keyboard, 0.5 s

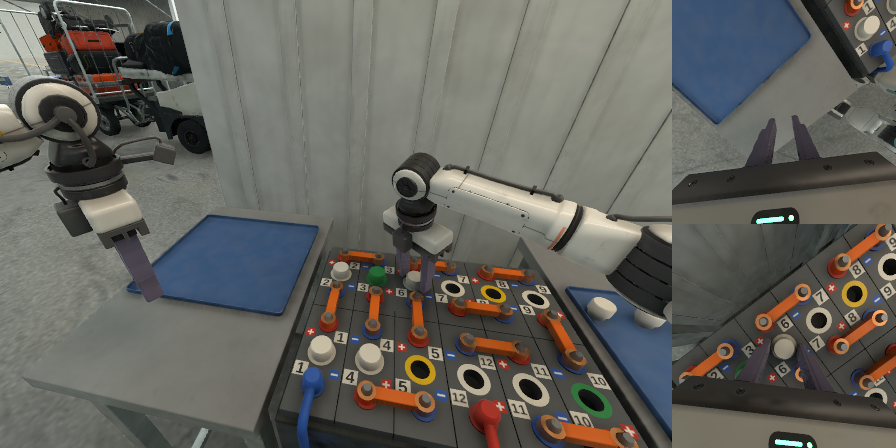R 174 426 438, 17 98 12, 56 0 -83, 50. L -295 313 306, 0 100 0, 73 0 -68, 30. Base. Camera 464, 0 54 84, 100 0 0

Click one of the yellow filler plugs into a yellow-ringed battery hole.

R> d23 r34 s6 k1 j1
